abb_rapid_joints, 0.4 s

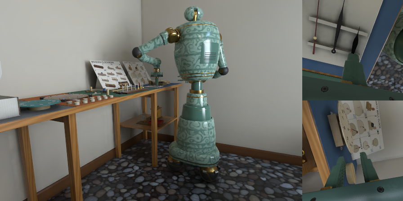R joints -13 12 -15 102 113 -36 -1, 394 -69 875, 67 74 -6, 5 4 100, 30. L joints 41 62 -76 127 77 -93 -136, 287 257 833, 0 0 -100, -77 -63 0, 0. Torso joints 377. Base. Camera -1364 1101 983, 89 -42 -17, -43 -90 -2
T_ROB_R: MoveAbsJ [-13.0,12.1,-14.6,102.4,113.4,-35.9,-1.0], vmax, fine, tool0;
T_ROB_R: g_MoveTo 30.4;
T_ROB_L: MoveAbsJ [40.6,61.9,-76.0,127.2,76.8,-93.0,-136.3], vmax, fine, tool0;
T_ROB_L: g_MoveTo 0.0;
Set_torso [377.2];
Set_base [0.0,0.0,0.0];

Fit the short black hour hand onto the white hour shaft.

T_ROB_L: MoveAbsJ [41.0,64.5,-75.5,129.9,78.1,-93.3,-136.2], vmax, fine, tool0;
T_ROB_L: g_MoveTo 20.0;
